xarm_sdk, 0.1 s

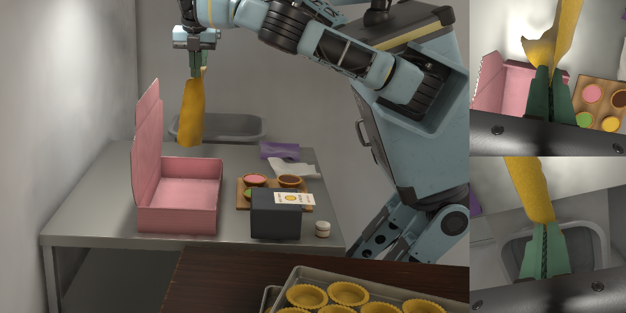R 574 -202 276, 0 9 -100, 100 -1 0, 2. L 577 21 290, 0 -21 -98, -100 2 0, 2. Base. Camera 460 1450 580, 0 -94 -35, -100 -1 3
right.set_servo_cartesian([574.1, -202.1, 276.5, 180.0, -5.0, 89.3])
right.set_gripper_position(15)
left.set_servo_cartesian([577.0, 20.7, 290.2, -179.9, -12.0, -91.3])
left.set_gripper_position(14)
base.move(0.0, 0.0, 0.0)

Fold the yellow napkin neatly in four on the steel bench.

right.set_servo_cartesian([574.0, -204.0, 276.4, 180.0, -4.6, 89.4])
right.set_gripper_position(36)
left.set_servo_cartesian([577.7, 21.7, 289.2, -180.1, -11.0, -90.8])
left.set_gripper_position(0)
